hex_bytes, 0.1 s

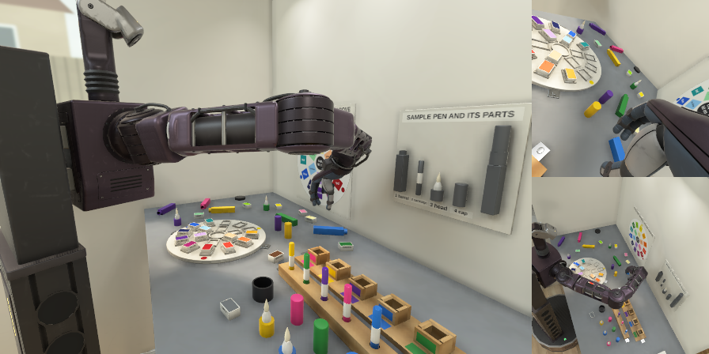R 155 219 719, 2 100 2, -48 0 88, 36, tips 13 15 104, 20 64 106, 5 64 105, -8 34 55, -18 33 50. Base. Camera 349, 0 19 98, 100 1 0

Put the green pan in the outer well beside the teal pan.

77F79587A8157FD8E88CB800800800800800800800800800800800800800800800800800800
